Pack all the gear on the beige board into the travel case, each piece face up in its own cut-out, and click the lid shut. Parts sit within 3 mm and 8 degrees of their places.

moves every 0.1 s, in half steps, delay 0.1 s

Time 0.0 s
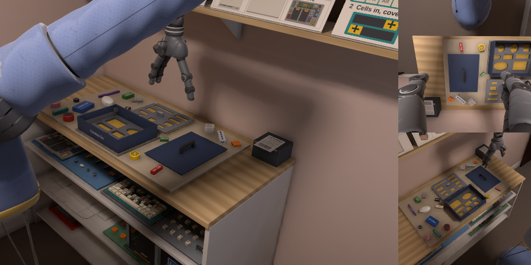C528 R488620552500600500429500570152t500408677i515590678m485590678e522504452

R496498499
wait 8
Rt500501500i500499500m500499500
Rt500509500i500491500m500491500
Rt500512500i500488500m500488500
Rt500511500i500489500m500489500
Rt500509499i500490499m500490499
Rt500507499i500489499m500489499
Rt500506500i500489500m500489500
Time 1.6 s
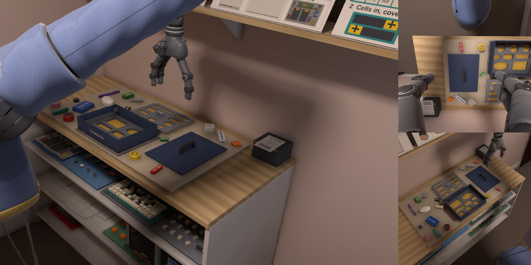C528 R488620552500600500429500570131t500422677i515576679m485576679e522504452

Rt500506500i500488500m500488500
Rt500507500i500488500m500488500
Rt500508500i500488500m500488500
Rt500508500i500488500m500488500
Rt500509500i500488499m500488499
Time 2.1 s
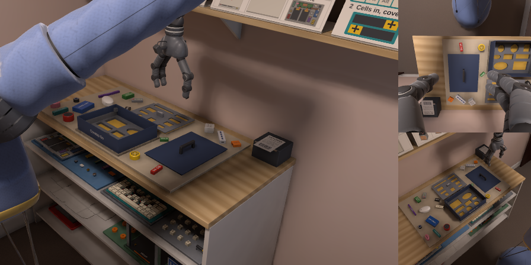C528 R488620552500600500429500570103t500433677i515558678m485558678e522504452

Rt500509500i500488494m500488494
Rt500509500i500488488m500488488
Rt500509500i500487484m500487484
Rt500510499i500489488m500489488
Rt500512492i500496493m500496493
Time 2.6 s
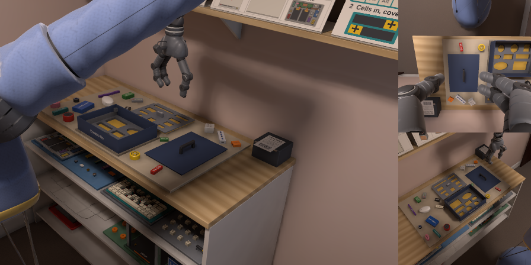C528 R488620552500600500429500570069t500446677i515538667m485538667e522504452

Rt500512487i500497498m500497498
Rt500512483i500497499m500497499
Rt500511489i500497500m500497500
Rt500505500i500498499m500498499
Rt500503503i500494498m500494498
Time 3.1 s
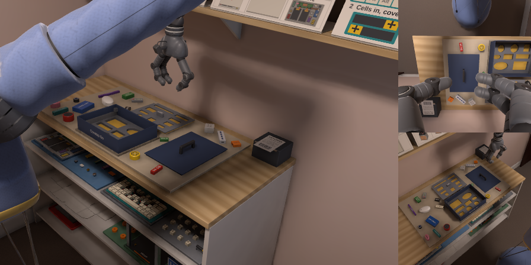C528 R488620552500600500429500570043t500465660i515530660m485530660e522504452

Rt500498500i500499500m500499500
Rt500501496i500501501m500501501
Rt500502496
Rt500503498
hold
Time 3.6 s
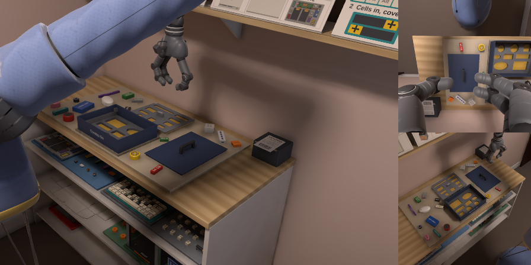C528 R488620552500600500429500570039t500468659i515529660m485529660e522504452

hold
hold
hold
R496496499
R494494499
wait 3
B500502500
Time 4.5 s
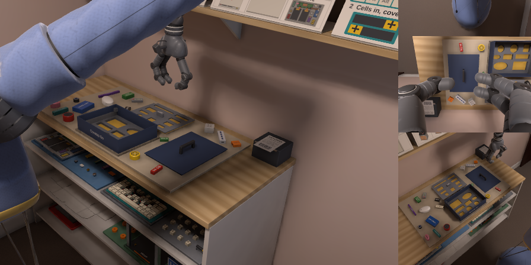C528 R488620551500600500429500570038t500469658i515529660m485529660e522504452

B501509498
B502518496
R493498505 B502527495
B503535494
B504543492
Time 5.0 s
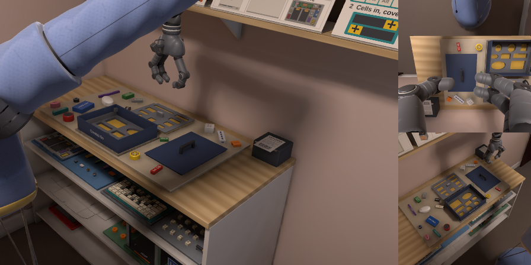C528 R485620555500600500429500571038t500469658i515529660m485529660e518504456

B505550490
B505557489
B506563488
B507566487
B507570486
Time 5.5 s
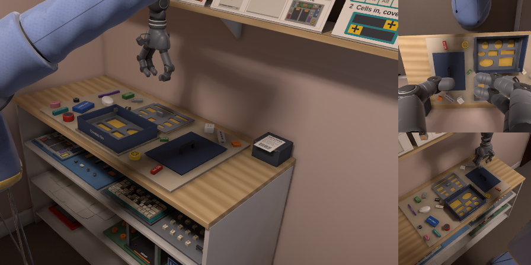C528 R471620572500600500432500573038t500469658i515529660m485529660e501504471

B507571487
B507573486
B507572486
B507571487
B506567488
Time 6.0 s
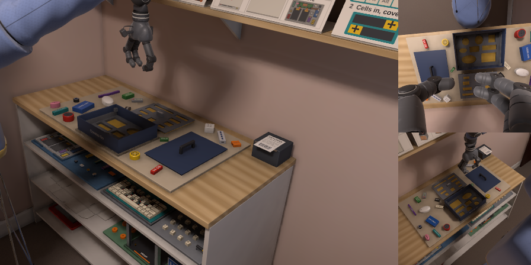C528 R454620595500600500436500577038t500469658i515529660m485529660e479504492

B506563488
B506558489
B505552490
B504545491
B503537493
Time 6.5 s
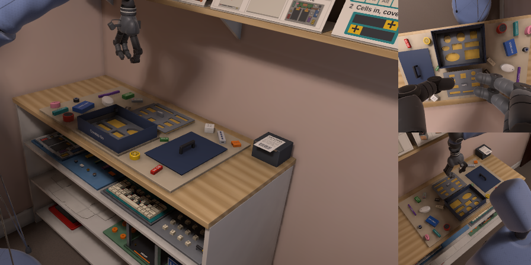C528 R440620616500600500439500579038t500469658i515529660m485529660e461504512

B502529495
B502519496
B501510498
hold
hold
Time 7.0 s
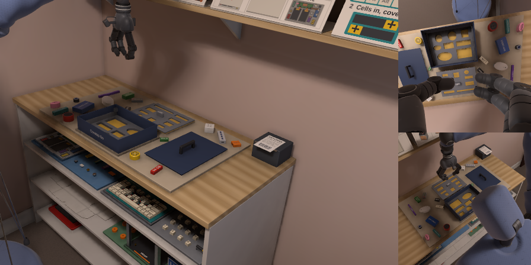C528 R435620624500600500441500580038t500469658i515529660m485529660e453504520

hold
hold
hold
R496500501
R498510500e502516498
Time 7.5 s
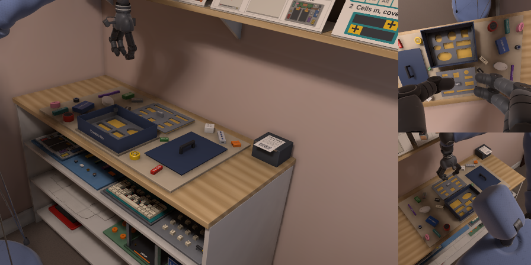C528 R435620624500600500440500580038t500469658i515529660m485529660e453504520

R498522498e502530498
R498534500e502542498
R498542502e504548501
R496552501e506554503
R496550499e506554501
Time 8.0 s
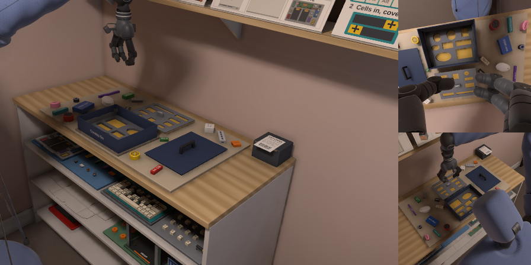C528 R435627624500600500441500580038t500469658i515529660m485529660e453511520

R496544499e504550501
R498538500e502546498
R496540499e502546500
R496542499e504548501
R498538502e504546501
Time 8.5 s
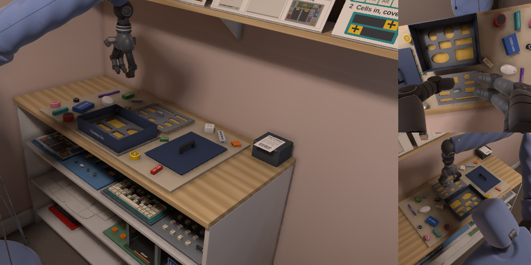C528 R435640624500600500441500580038t500469658i515529660m485529660e454523520

R498536502e502544500
R498536502e500544500
R496540499e502548500
R496540499e502548498
R498542500e502548498
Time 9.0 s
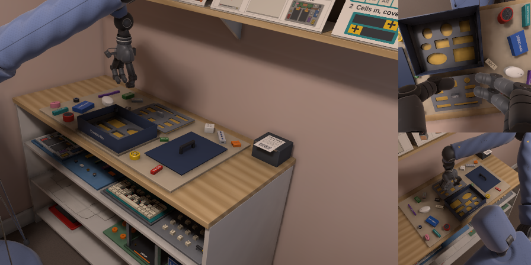C528 R435651624500600500440500580038t500469658i515529660m485529660e454534521

R498544500e502550500
R498544502e504550501
R496536501e502544500
R496526499e498538498
R496512499e499526496
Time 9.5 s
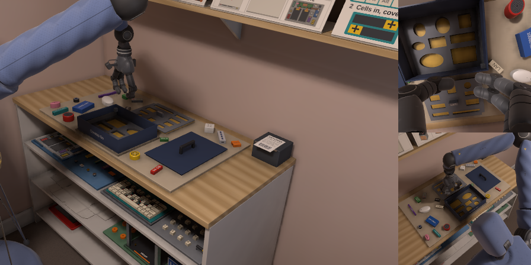C528 R435663624500600500441500580038t500469658i515529660m485529660e454546521

hold
R498498502
hold
hold
hold
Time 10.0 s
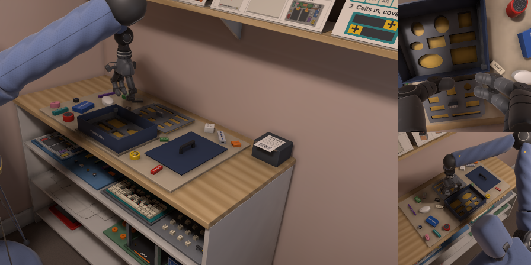C528 R435665624500600500441500580038t500469658i515529660m485529660e453549520

R495504503t500499500i500501500m500501500
R493508509
R486514528500498500500
R476518549
R462522575500496500500e485514583
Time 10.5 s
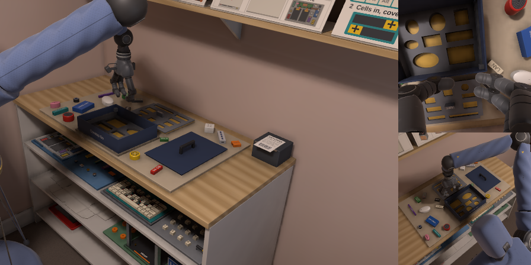C528 R433667628500600500440500580039t500468658i515530660m485530660e453550523

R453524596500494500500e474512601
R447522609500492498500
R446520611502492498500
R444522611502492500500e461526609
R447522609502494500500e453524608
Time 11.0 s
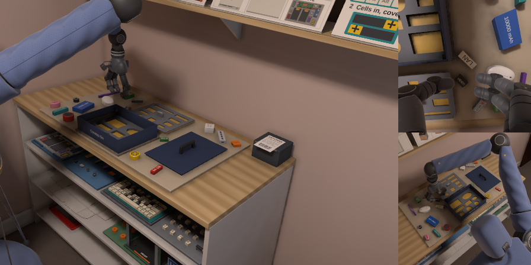C528 R421673654500600499435501576039t500468658i515530660m485530660e446553550

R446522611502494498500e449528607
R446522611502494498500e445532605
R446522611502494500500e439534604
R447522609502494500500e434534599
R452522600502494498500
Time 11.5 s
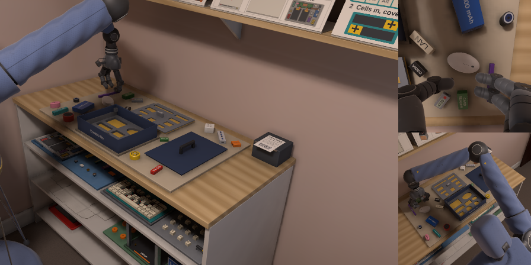C528 R408680684499600499431500573039t500468658i515530660m485530660e431560578

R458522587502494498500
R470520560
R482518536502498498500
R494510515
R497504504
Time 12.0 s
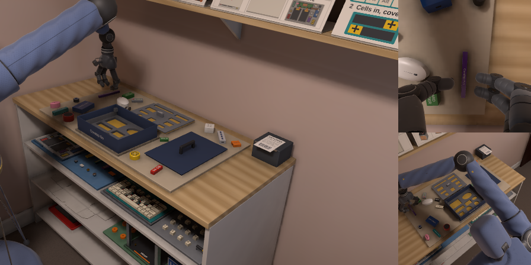C528 R400686701500600499428501570039t500468658i515530660m485530660e418567596

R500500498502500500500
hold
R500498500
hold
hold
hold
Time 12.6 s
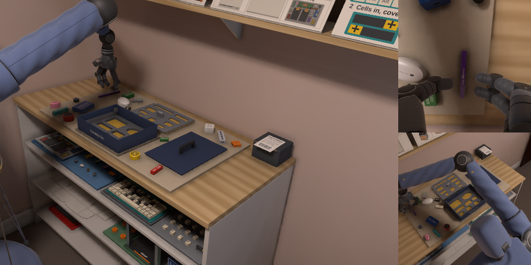C528 R400686701500600500428500570039t500468658i515530660m485530660e418568597

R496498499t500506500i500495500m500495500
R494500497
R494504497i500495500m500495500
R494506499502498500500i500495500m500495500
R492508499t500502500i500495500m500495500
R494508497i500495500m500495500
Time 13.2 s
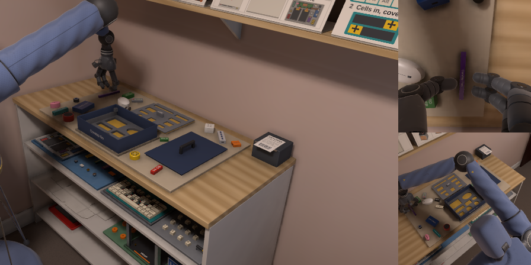C528 R399687701500600500428500569027t500474658i515524660m485524660e418569596

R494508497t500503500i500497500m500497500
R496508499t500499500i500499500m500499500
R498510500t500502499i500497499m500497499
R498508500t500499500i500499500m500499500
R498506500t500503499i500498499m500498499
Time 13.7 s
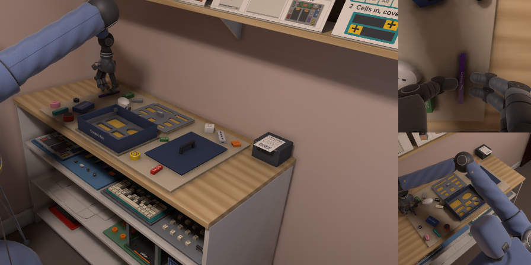C528 R399690701500600500428499569021t500476658i515520660m485520660e419570597

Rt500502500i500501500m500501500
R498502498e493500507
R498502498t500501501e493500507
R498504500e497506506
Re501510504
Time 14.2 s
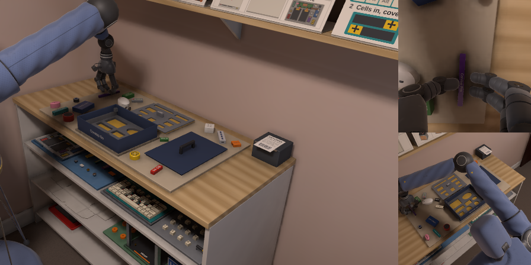C528 R399692701500600500428500569019t500478658i515520660m485520660e419570597

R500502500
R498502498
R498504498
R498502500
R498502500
